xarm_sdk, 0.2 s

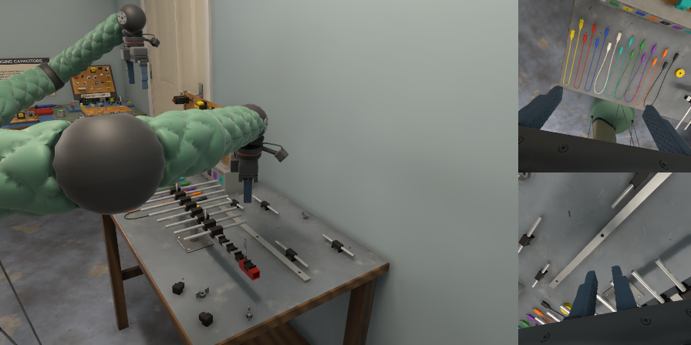R 812 54 146, 1 13 -99, -15 -98 -13, 21. L 492 536 367, 0 0 -100, 47 -88 0, 110. Camera 674 -833 577, 17 91 -38, 98 -17 3
right.set_servo_cartesian([811.5, 53.5, 146.2, -172.7, 0.3, -8.6])
right.set_gripper_position(166)
left.set_servo_cartesian([492.0, 536.4, 367.0, -179.8, 0.0, 27.8])
left.set_gripper_position(850)

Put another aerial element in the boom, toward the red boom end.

right.set_servo_cartesian([838.9, 101.8, 132.4, -174.3, 0.0, -23.3])
left.set_servo_cartesian([491.8, 535.6, 367.4, -179.8, 0.0, 27.7])
